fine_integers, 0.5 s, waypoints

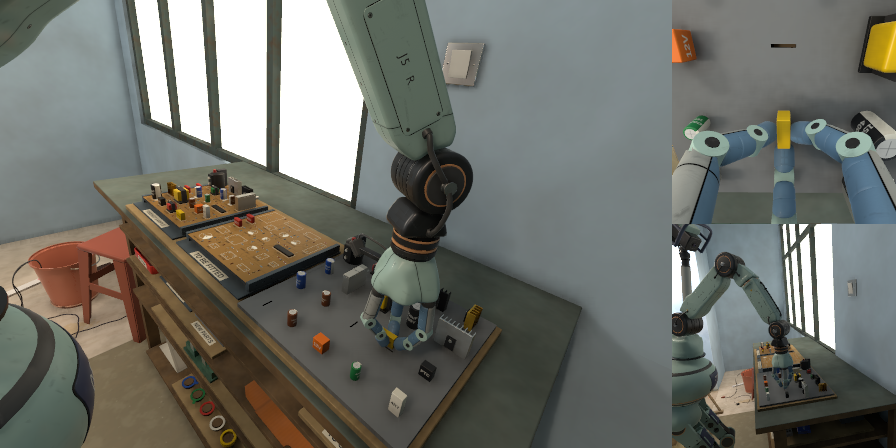R 414 -240 848, 0 0 -100, 86 -50 0, 10, tips 0 -14 146, 12 7 146, -10 6 146. Base. Camera 64 -404 1197, 69 59 -42, 68 -73 9
41372,-23993,84765,-27216,-15645,32,1005,0,-1380,14638,1162,671,14611,-1012,618,14635,0,0,0

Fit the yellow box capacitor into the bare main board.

39883,-16459,87909,-27209,-15647,38,0,0,-1039,14469,719,417,14357,-706,384,14422,-58,-37,3
